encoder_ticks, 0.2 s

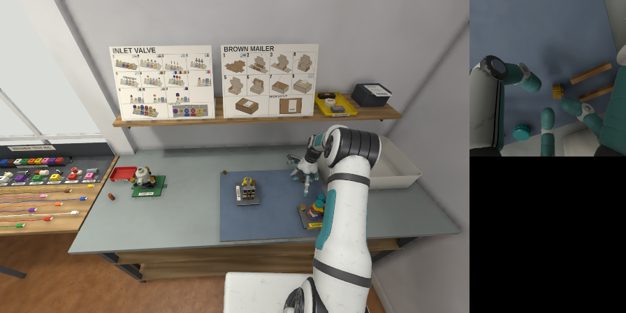R joints 16 54 78 3 49 61, 668 -165 53, -1 4 -100, 19 -98 -4, 35, tips 0 -26 132, 113 -36 129, 15 21 133, -15 20 132, -113 -36 129. Torso joints 758. Base. Camera 25 188 857, 71 1 -71, 2 -100 0
2231,2664,2940,2077,2602,2744,35,0,-26,132,113,-36,129,15,21,133,-15,20,132,-113,-36,129,758,0,0,2048

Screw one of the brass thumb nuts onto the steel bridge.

2237,2675,2926,2059,2595,2993,35,0,-26,132,112,-37,129,16,21,133,-15,21,132,-113,-36,129,758,0,0,2048
